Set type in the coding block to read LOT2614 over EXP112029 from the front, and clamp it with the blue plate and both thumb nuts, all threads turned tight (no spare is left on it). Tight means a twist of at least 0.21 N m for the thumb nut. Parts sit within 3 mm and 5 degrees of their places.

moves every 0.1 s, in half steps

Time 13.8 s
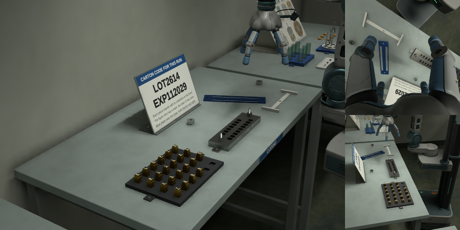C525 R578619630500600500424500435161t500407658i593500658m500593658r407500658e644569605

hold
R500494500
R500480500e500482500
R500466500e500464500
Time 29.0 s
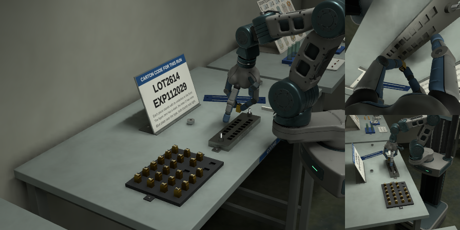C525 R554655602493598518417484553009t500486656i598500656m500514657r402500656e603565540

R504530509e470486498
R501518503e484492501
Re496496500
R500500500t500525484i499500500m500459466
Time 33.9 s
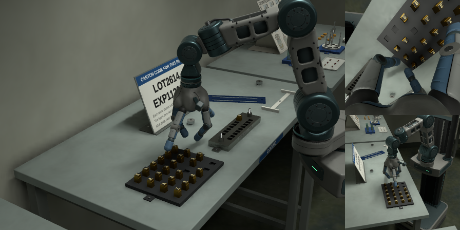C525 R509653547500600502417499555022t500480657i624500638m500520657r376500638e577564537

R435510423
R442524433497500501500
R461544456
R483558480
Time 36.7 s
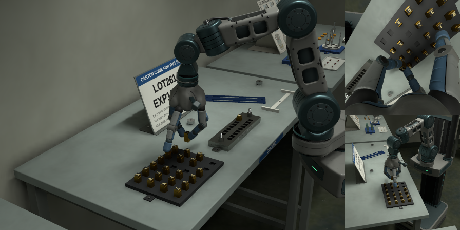C525 R509651548498600504417496555009t500486656i607500651m500514657r393500651e579564537

R574500586508500502500t500525483i493500504r501500500
R574500588508500502500i493500503r498500499
R574500586508500502500r501500500
R574500586509500500500r503500502
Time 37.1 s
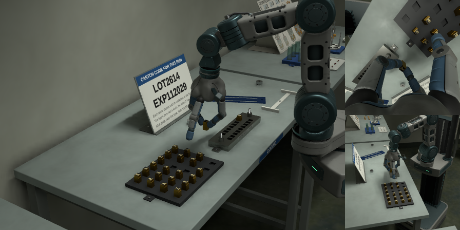C525 R525651566495600509417491555009t500486656i599500655m500514657r393500652e591561537

R573500587509500500500i499500501r501500501
R573500587508500502500r502500501
R574500586508500502500r500500499
R574502586509500500500r498500499
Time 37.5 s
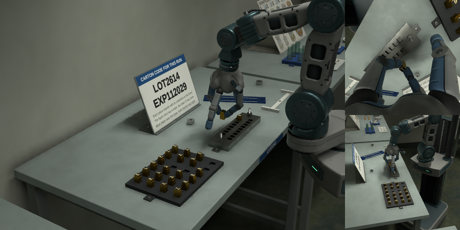C525 R540651584494599514417487554009t500486656i598500656m500514657r396500653e599561536

R568508583509500500500r501500500
R554530562506500501500m500459466r504500502
R534548539504502500500r501500501
R515548519r503500501e476494513
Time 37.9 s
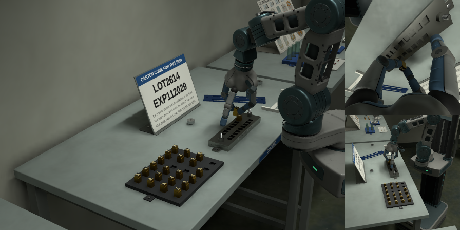C525 R552657598493598518417484553009t500486656i598500656m500514657r398500654e598562536

R504534506
R501516498r499500499
Rr502500501
Rr504500502
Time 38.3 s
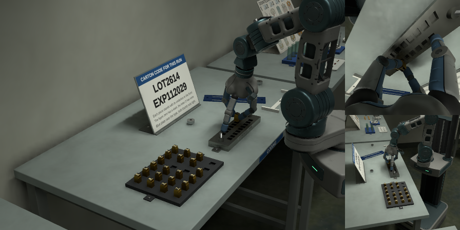C525 R552661599493598519417484554009t500486656i598500656m500514657r398500654e595561538

Rr504500502
hold
hold
hold
R500504500502498501500
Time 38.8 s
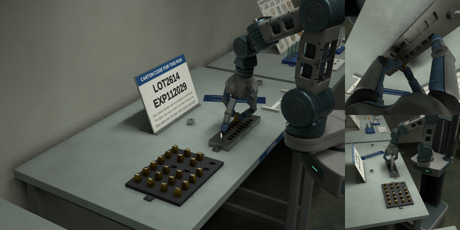C525 R552661599493598519417484553009t500486656i598500656m500514657r402500656e595561537

R500510500503498504500
R501508498
R502502496
R503500495498500499500
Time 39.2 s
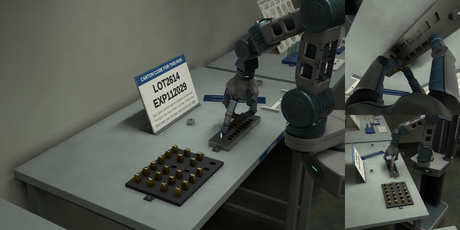C525 R552662598492598520417482553009t500486656i598500656m500514657r402500656e596561537

R502500496496500498500
R499502502488500496500
R499506506479500496500
R498510508478500496500
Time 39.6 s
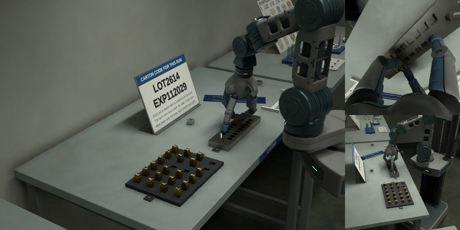C525 R552663599494599510417489554009t500487656i598500656m500514657r402500656e593561540

R498512508479500496500
R500510504t500524484m500459465r501500500
hold
R500498500500500500500
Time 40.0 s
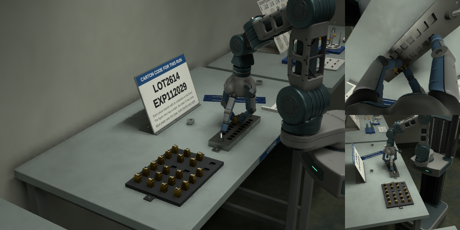C525 R552664599495600504416494555009t500486656i598500656m500514657r403500656e589561546

hold
R500500500t500519489m500467476
R500502500t500507497m500488494
Rt500499500m500501500
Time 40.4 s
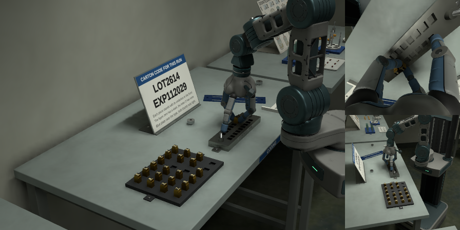C525 R552664599495600503416494555011t500486656i598500656m500515657r403500656e589561546

R500502500t500497500m500503500
Rm500503499
R500492500
R500478500
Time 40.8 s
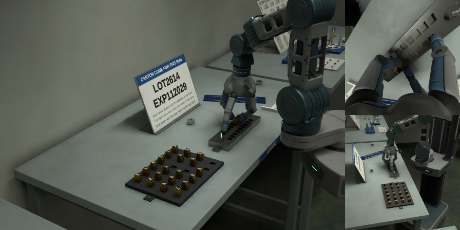C525 R552663599495600503416494555016t500483656i598500656m500518657r403500656e589561546

R498458495t500499500i508500496m500502500r492500496
R491446487t500498501i515500491m500502501r483500490
R473456460498500499500t500498501i520500487r482500489
R456474431t500498501i518500488r483500488
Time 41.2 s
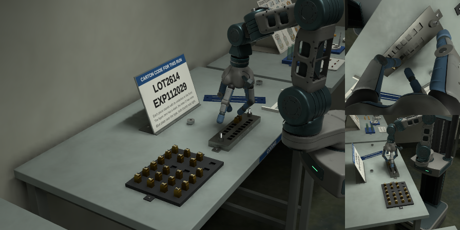C525 R548654594496600503417495555020t500481657i613500647m500520657r388500647e593561541

R447490413497500496500i513500490r488500491
R444496410t500499500i508500493
R443500412t500499500r495500496
R443500412498500499500r497500497
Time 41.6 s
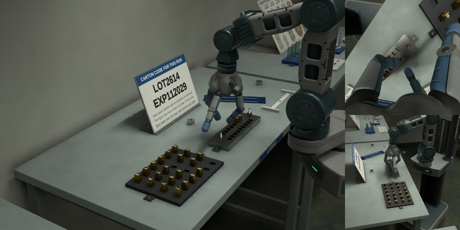C525 R537653575498600502417497555021t500480657i623500639m500520657r378500640e595561538

R444500410496500498500
R444500410i501500499
R443500412
R445502412498500499500
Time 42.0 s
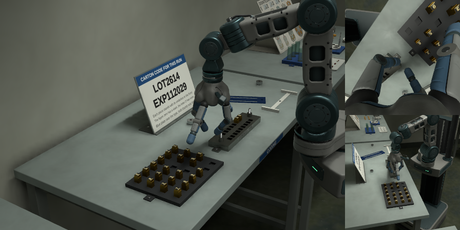C525 R525653555499600502417498555022t500480657i624500639m500520657r377500638e591562536

R448512416496500498500
R453526428
R469544454
R486556479
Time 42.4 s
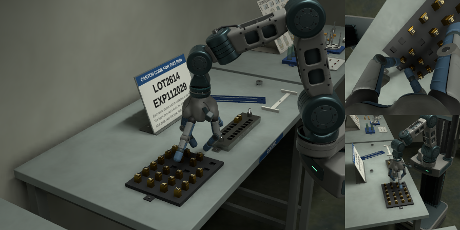C525 R517660542500600501417500555022t500480657i624500638m500520658r377500638e582564535

R497548496
R500532500
Rr504500504
R503508499r505500505
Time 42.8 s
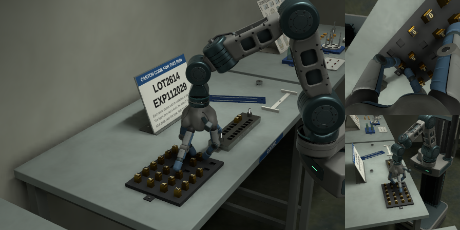C525 R516666542501600501416500554022t500480657i624500638m500520658r373500635e578565535

Rr505500505
Rr502500503
Rr503500504
Rr505500505
Rr505500505
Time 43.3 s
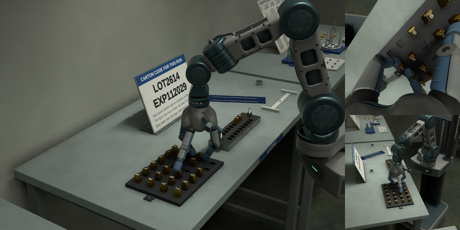C525 R516666542500600501416500554022t500480657i624500638m500520658r373500635e578565535

hold
R503502499
Rr505500505
Rt500504500m500495500
R504504500r503500503
R504508500t500504500m500495500
Rt500505500m500495500
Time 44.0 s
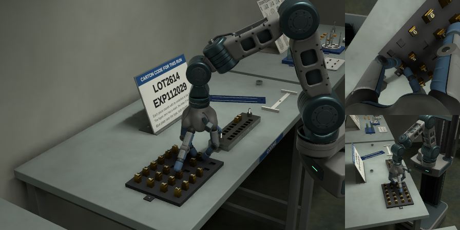C525 R516666542500600501416500554015t500483657i624500638m500516658r373500635e578565535

Rt500504498m500492496
R504502500t500515491i497500502m500476485r506500505
R503498499t500524483i494500505m500463471r507500507
R503486499t500527481i493500506m500460467r507500506
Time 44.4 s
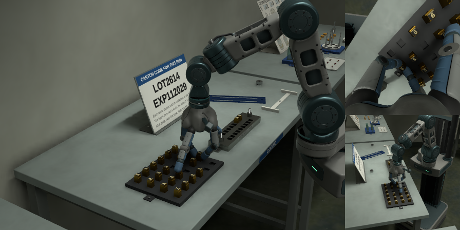C525 R516666542501600501416500554009t500486656i621500641m500514657r374500636e578565535

R504472500i493500505
R504450500i493500505r507500506
R508434506t500525483i493500505r508500506
R522438536498502504500i493500505r507500505
